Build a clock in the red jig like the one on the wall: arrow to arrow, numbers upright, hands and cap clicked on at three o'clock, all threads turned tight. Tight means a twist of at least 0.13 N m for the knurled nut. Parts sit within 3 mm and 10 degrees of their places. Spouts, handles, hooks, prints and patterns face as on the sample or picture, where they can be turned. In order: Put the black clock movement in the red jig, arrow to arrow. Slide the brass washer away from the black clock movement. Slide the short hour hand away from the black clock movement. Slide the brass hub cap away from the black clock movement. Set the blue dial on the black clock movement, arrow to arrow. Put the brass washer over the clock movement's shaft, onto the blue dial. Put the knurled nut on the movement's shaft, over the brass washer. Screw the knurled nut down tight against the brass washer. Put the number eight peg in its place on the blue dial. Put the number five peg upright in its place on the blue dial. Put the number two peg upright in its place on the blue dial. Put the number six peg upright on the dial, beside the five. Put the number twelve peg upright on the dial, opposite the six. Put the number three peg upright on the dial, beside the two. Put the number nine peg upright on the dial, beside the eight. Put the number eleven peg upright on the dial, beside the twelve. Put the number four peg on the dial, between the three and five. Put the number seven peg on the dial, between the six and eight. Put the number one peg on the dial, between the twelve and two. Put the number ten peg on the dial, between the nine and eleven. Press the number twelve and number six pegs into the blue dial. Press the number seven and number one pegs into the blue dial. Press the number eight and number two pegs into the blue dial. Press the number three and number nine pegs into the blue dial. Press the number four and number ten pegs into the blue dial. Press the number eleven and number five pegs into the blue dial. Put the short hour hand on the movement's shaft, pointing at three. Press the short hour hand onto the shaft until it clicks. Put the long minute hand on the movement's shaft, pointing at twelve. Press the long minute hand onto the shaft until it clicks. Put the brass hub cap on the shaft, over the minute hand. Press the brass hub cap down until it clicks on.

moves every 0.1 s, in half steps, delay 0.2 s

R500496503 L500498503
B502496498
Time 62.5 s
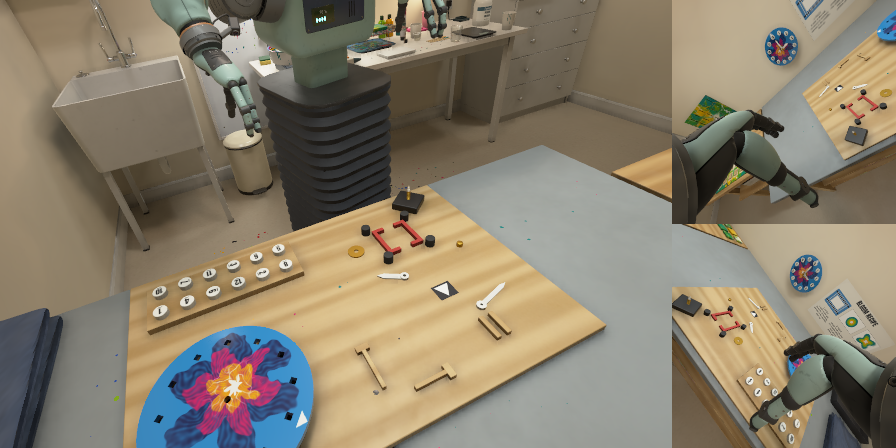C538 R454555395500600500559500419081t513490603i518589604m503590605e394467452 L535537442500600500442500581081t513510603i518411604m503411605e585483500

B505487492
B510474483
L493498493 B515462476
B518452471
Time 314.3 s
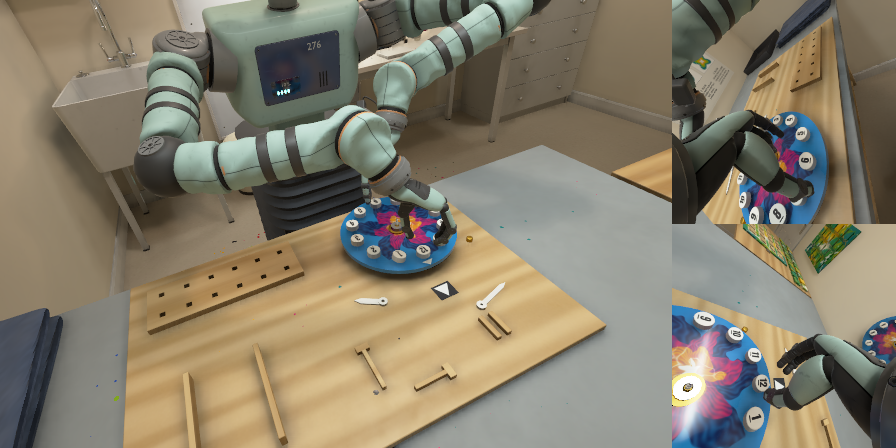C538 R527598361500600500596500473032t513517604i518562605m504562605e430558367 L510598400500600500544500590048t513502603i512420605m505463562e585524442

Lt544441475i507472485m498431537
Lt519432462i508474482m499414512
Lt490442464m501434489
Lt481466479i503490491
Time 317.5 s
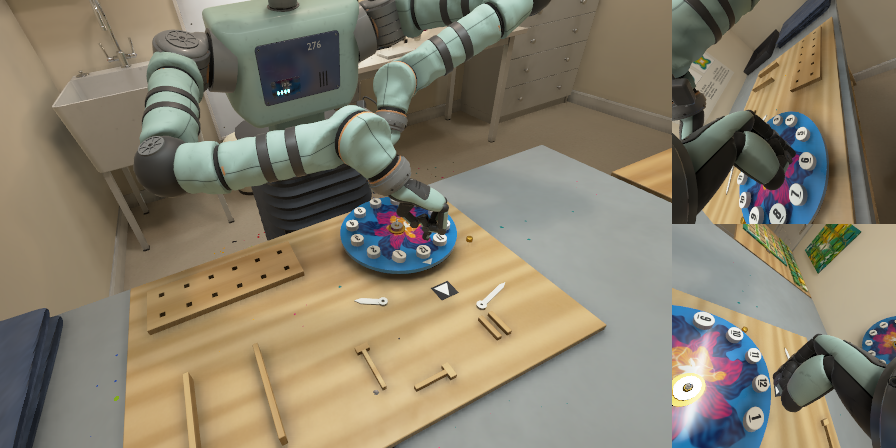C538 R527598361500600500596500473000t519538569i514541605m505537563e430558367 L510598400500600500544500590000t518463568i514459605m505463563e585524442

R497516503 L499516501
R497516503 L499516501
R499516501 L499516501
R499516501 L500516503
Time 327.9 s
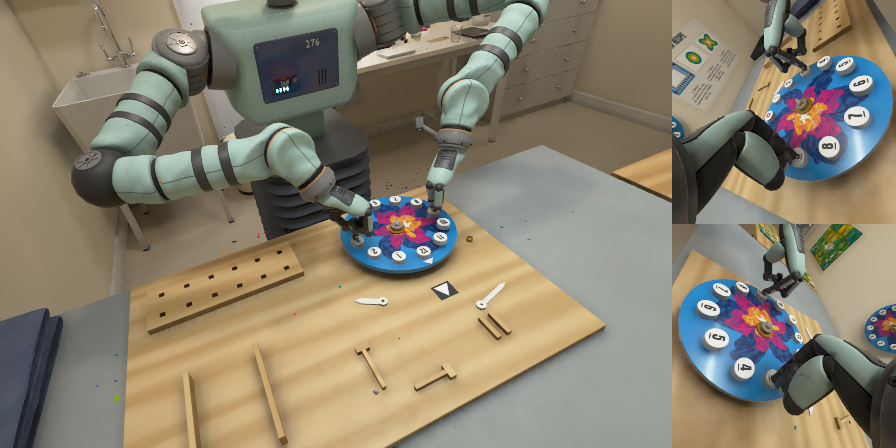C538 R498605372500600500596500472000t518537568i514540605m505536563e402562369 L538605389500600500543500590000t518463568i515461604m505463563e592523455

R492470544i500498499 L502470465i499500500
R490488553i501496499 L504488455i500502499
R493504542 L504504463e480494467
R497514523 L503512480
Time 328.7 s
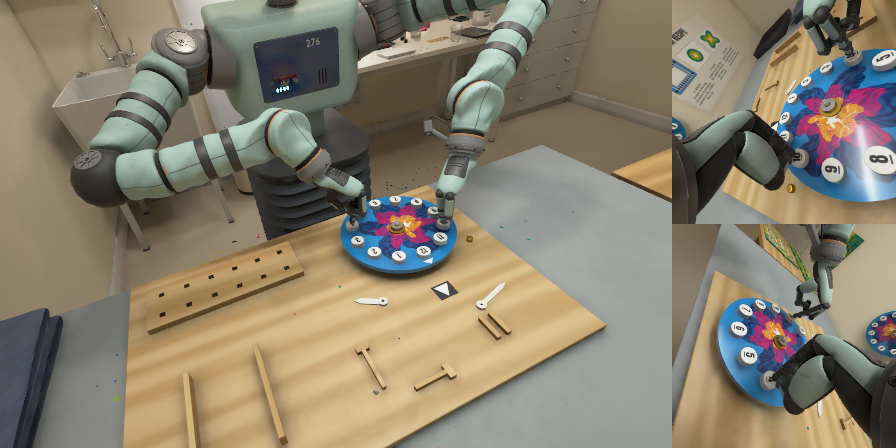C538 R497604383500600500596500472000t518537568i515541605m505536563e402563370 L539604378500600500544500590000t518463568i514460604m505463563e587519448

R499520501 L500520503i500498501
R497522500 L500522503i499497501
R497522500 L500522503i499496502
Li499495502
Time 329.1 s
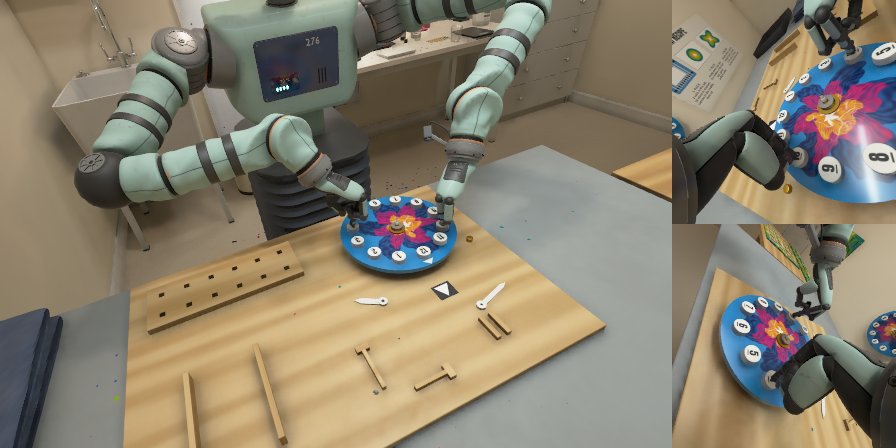C538 R497605383501600499596499473000t518537568i515539604m505536563e402564370 L539605378500600499543501590000t518463568i515465603m505463563e588521448

Ri499502501 Li499494502
Li499494502
R496520501 L500520506i499493502
R496508501 L500508506i499492503
R497492503 L500492503i499491503
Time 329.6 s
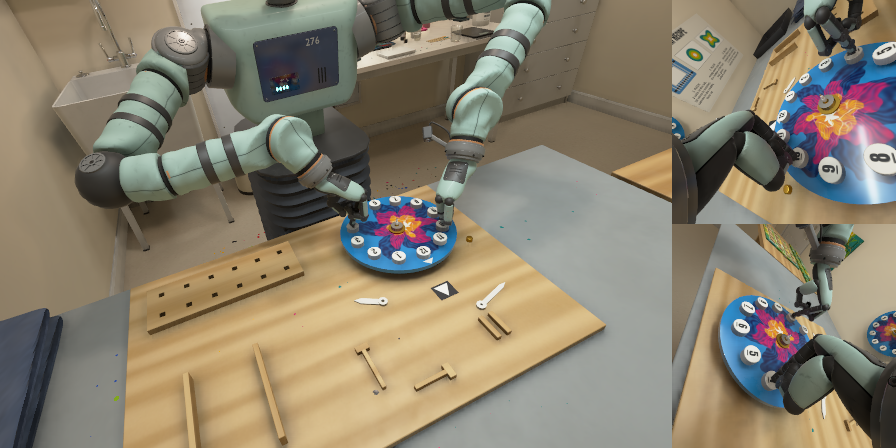C538 R497605383501600500596498472000t518537568i515538604m505536563e402564370 L539605378500600499543501590000t518464568i515465603m505463563e587521447

R500476511i499503501 L496476493i499492503
R506462524i499503501 L489464480i499493502
R512470541i500501500 L483470467i500499500
R515490551 L480488458i500502499
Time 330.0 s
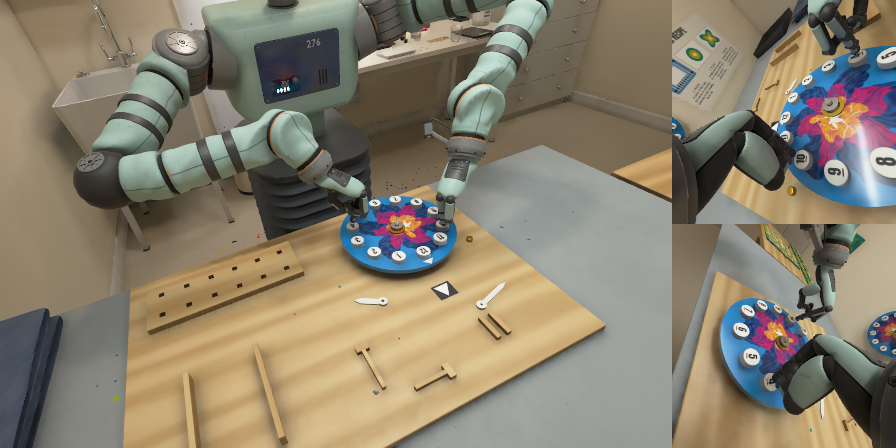C538 R498601385500600500596500472000t518537568i514541605m505536563e404562369 L539602376500600500544500590000t518463568i514457606m505463563e586518447

R514506539i500499500 L484504466i500503499
R509512521i500499500 L491514481
R503516509i500499500 L496516493
R500518506 L497516500
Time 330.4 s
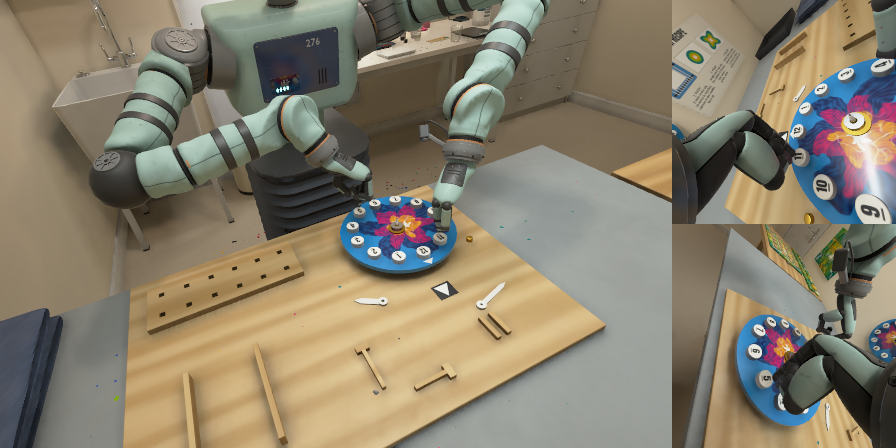C538 R500601393500600500596500472000t518537568i514541605m505536563e410564369 L536602369500600500543500590000t518463568i514459605m505463563e582518440

R498518504 L498518504i500501500
R499520501 L498520504
R499520499i500501500 L500522503i500501500
R497522500 L501524501i500498501
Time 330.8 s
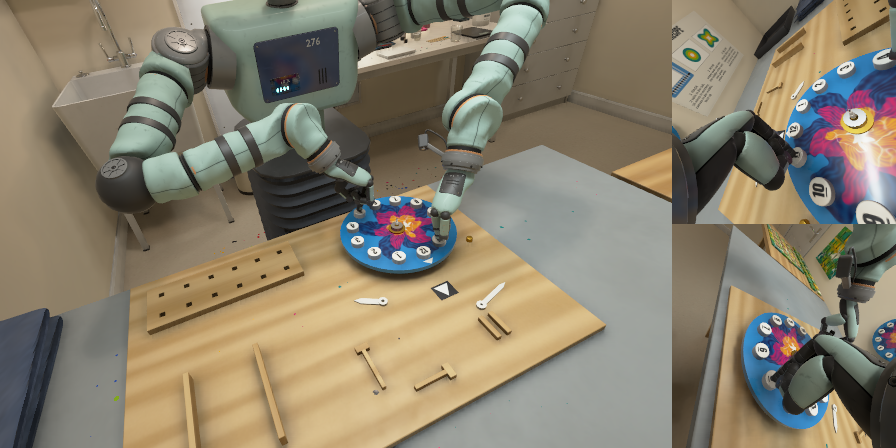C538 R501605393501600500596499473000t518537568i515539604m505536563e410567370 L535605368500600499544501590000t518463568i515462604m505463563e582521439

Ri500502501 L503522503
Ri500501500
Li499495502
R497522500i499504501 Li499494502
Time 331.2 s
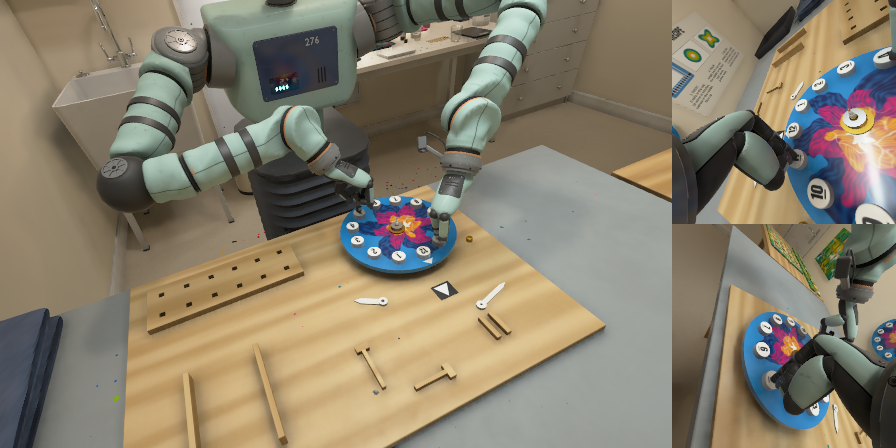C538 R501605393502600500596498472000t518537568i515537604m505536563e410567370 L535605368500600499543501590000t518463568i515465603m505463563e581522439

R496520501i499503501
R494510503i499504502
R496496501i499504502 Li499493502
R497478500
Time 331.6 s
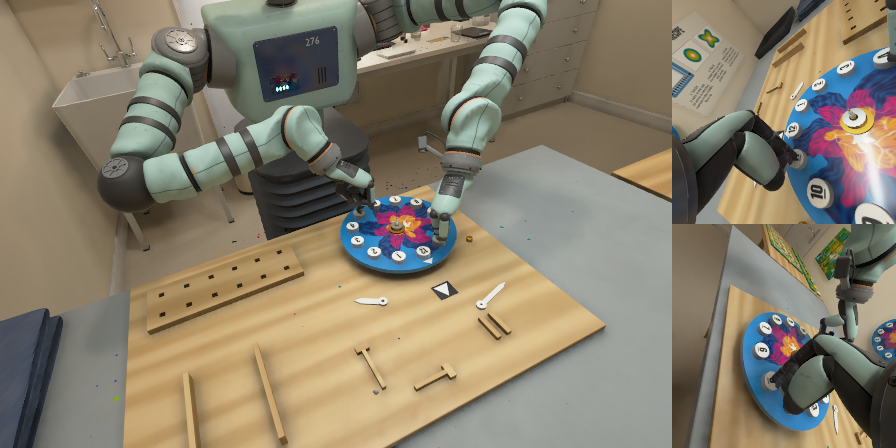C538 R501605393501600500596499472000t518537568i515538604m505536563e410567370 L535605368499600499543501590000t518464568i515465603m505463563e581522439

R500462500i499504501 L504520504501502499500i498491503
R501462501i500501500 L503520506i498490503
R500472500i500499500
R500484500 Li498490503
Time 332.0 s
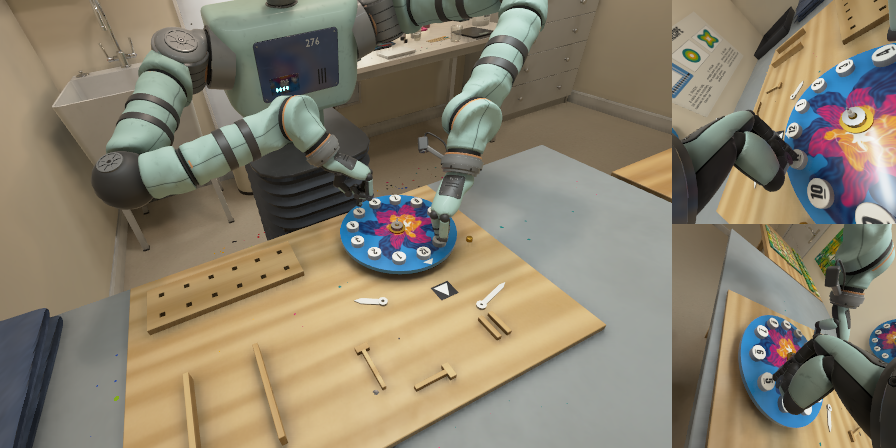C538 R500599393500600500596500472000t518537568i514541605m505536563e411562368 L535605368500600499544501590000t518464568i515465603m505463563e581522439

Li498489503
Li498488504
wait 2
Li497487504
R503500497 Li497486504
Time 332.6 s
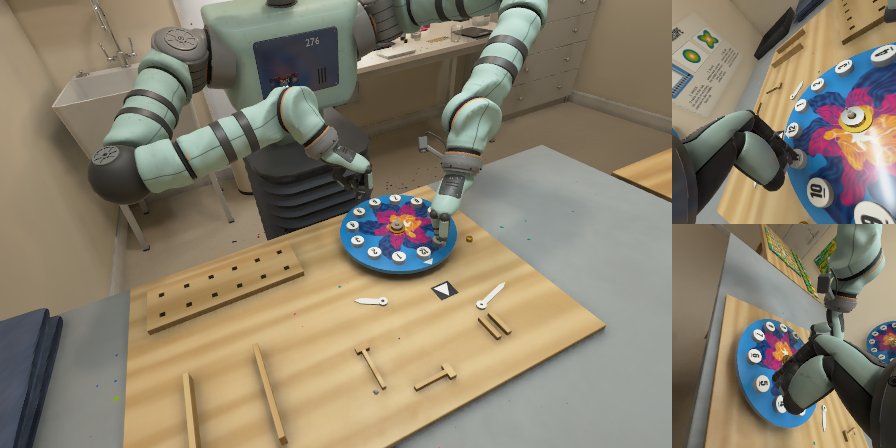C538 R500597393500600500596500473000t518537568i514540605m505536563e411561368 L535605368500600499544501590000t518463568i515464603m505463563e581522439

Li497484504
R501500499 Li497485504
Li497484504
Li497482504
hold
Rt500501502i500502501
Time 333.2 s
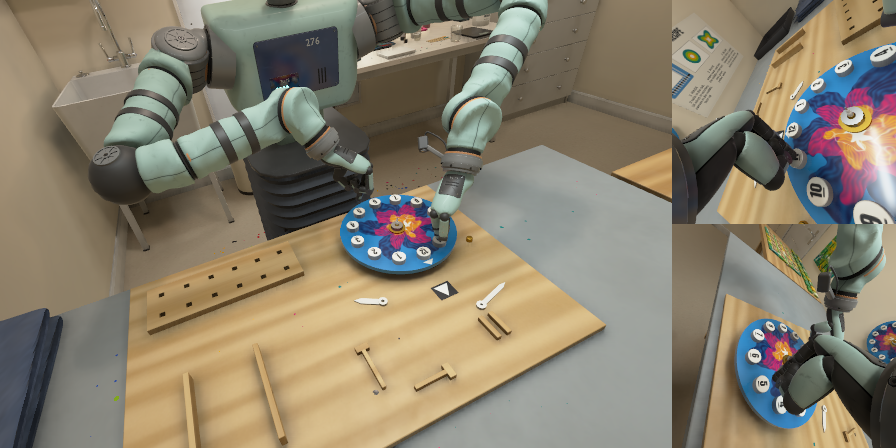C538 R501598393500600500596500473000t518537568i514540605m505536563e411561368 L535605368500600499544501590000t518463568i515463604m505463563e581522439

Rt499499515i498514503
Rt497484532i498531503 Li497482504
Rt496464534i499542499
Rt496456521i500536496 Li497481504
Li496480504
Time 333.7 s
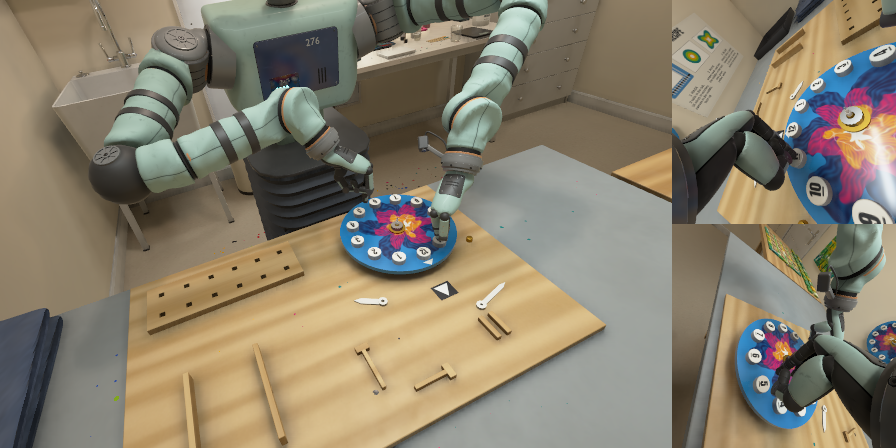C538 R501598393500600500596500472015t515524598i512567608m505536563e411561368 L535605368500600499544501590000t518463568i515462604m505463563e582522439

Rt499483499 Li496479504
Rt500492498
Li496478504
R500498497t500505501i500497501 L501518501
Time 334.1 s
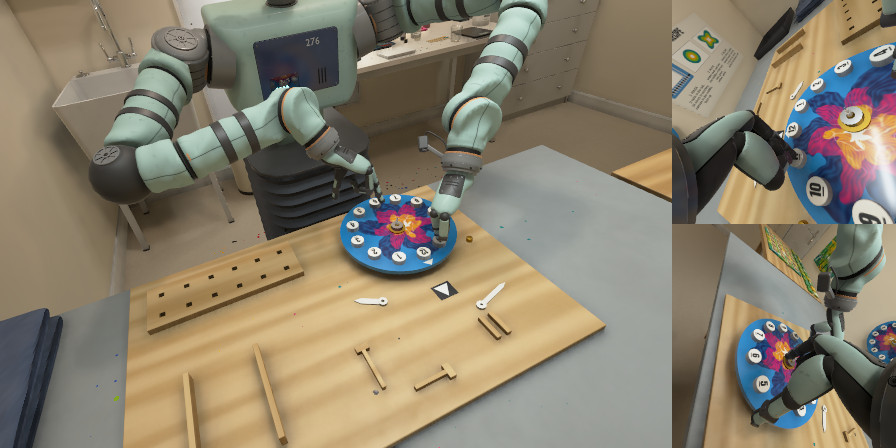C538 R501598393500600500596500473058t513491604i513587605m505536563e411561368 L535605368500600499544501590000t518463568i515462604m505463563e582522439

R500492494500504500500t500509499i500491497 L501502501i496478504
R500488489500508500500t500513494i500488491 L504482504501498499500i496478504e498480504
R501490477500518500500t500513488i500489488 L521458519501494499500i497483502e511464526
R500494467500530500500t500511488i500491489 L537440542500490500500i500501500e527456552
R498496460500538500500t500511492i500490494 L557458570500486500500i502512498e539472573
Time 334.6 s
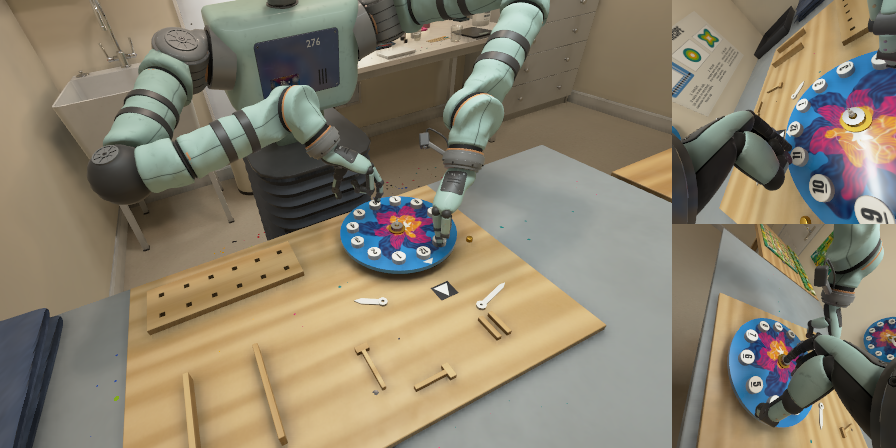C538 R501597390500600500595500468041t513502601i513574600m505536563e411560368 L536603369500600500543500590000t518463568i512444608m505463563e582520440

R500496450499544501500t501511496i501490497 L573484583500484500500i502513498e546488589
R503496445499548501500t501509498i501494499 L571504578500484500500i501510498
R503502442500550500500t501504499i501495500 L558522564501486499500
R502498438499550499500t500501500i501495500 L534526536501490499500i501505499
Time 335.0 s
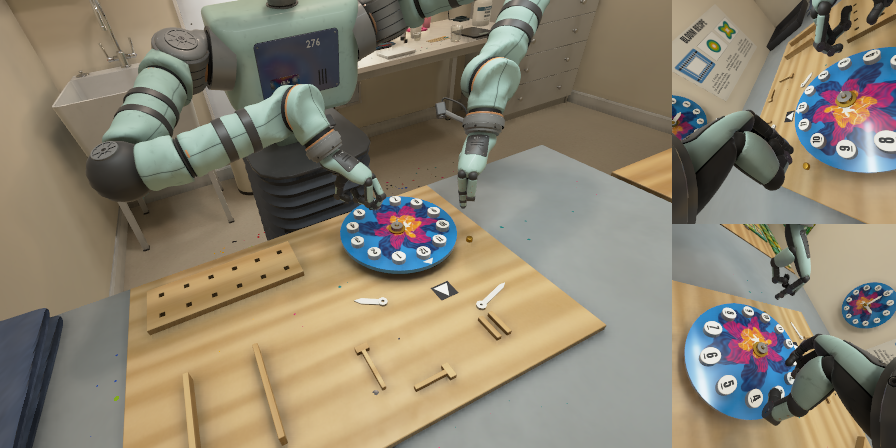C538 R501596379500600500578500437020t514517591i514562591m505536563e413559366 L552597385500600499532501595000t518463568i514455606m505463563e592514461

R499500441500550500500 L511530514
R499500441500550500500t500501500i500498500 L500518506
R500498442497548500500t501503500 L497506503
R502498443499548501500t500501499i500498499
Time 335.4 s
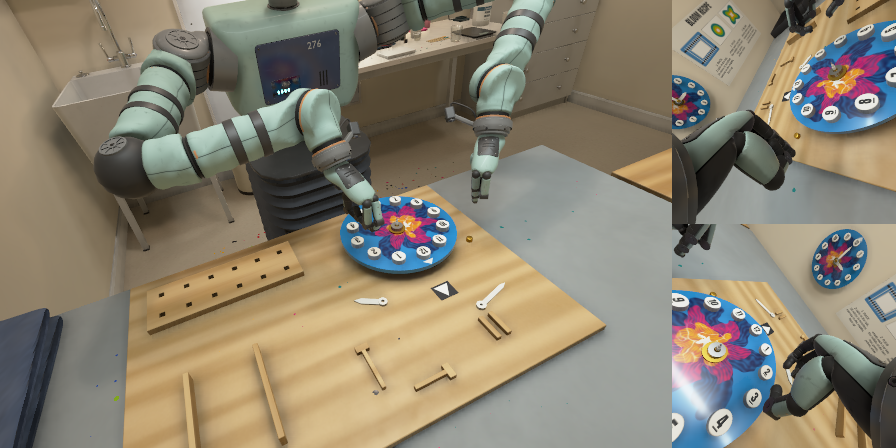C538 R502596367500600501553501415016t514518591i515557592m505536563e416557366 L557602390500600500528500596000t518463568i514459605m505463563e595517465

R500498442499550501500t500506498i501493497m500500498
R500500442499550499500t500501500i500499500m500500499
R499502443499548499500t500506499i500496499m500500499
R500516450499542501500t500499501i499504502m500500501
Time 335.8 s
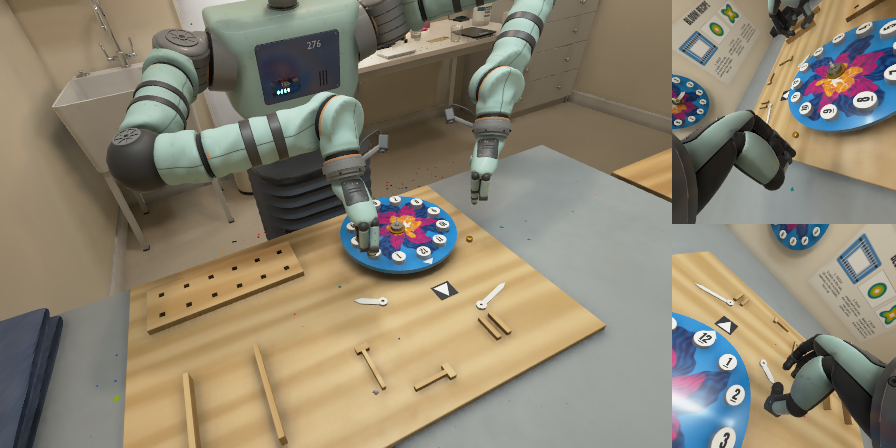C538 R502596353500600500518500402010t514522590i515553590m505536562e423554365 L556602390500600500528500596000t518463568i515459605m505463563e595518465

R500530462499534501500
R499538476499520499500t500498501
R497540489499508499500i500501500
R497536500
